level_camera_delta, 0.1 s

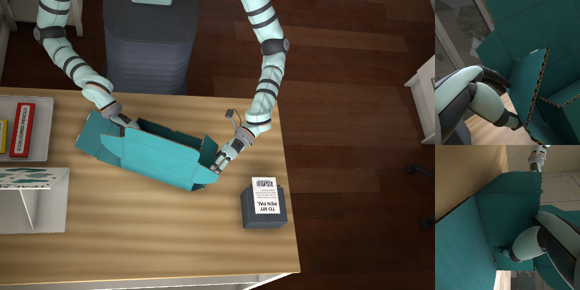R -38 1198 527, 6 74 -67, 93 -28 -22, 0, tips 10 34 103, 17 43 105, 7 44 106. L 210 1146 467, -55 74 -38, 25 58 78, 56, tips 13 -5 105, 18 -73 106, 3 -74 105. Base. Camera 1221, 18 89 42, 98 -19 0

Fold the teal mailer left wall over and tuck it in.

R500507500498500501500t506524487i500484491m497488493 L489494505489511497501t500500500m500500500 B500500500
